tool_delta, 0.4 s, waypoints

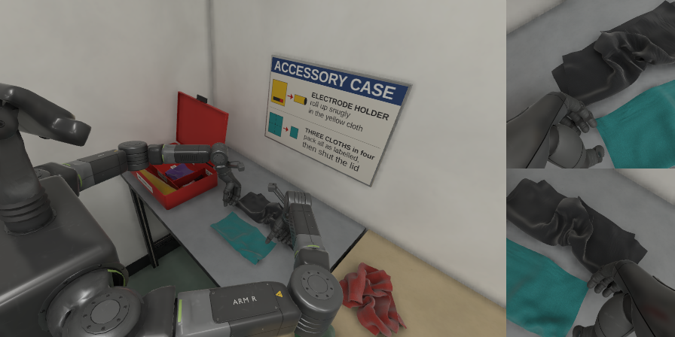R 109 686 592, -49 85 -17, 57 46 68, 59, tips 15 10 125, 21 84 125, 4 84 125, -13 84 122, -28 86 110. L -63 689 772, -17 86 -47, -60 -47 -65, 28, tips 15 -26 124, 21 -68 125, 4 -69 125, -13 -69 121, -28 -70 110. Base. Camera 1559, 3 55 83, 100 -5 0

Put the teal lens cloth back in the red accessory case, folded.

R477461462486509491501t500499500i500501500m500500500r500501500l501501500 L500527477517499488513t500506500i500495500m500495500r500495500l500494500 B500500500
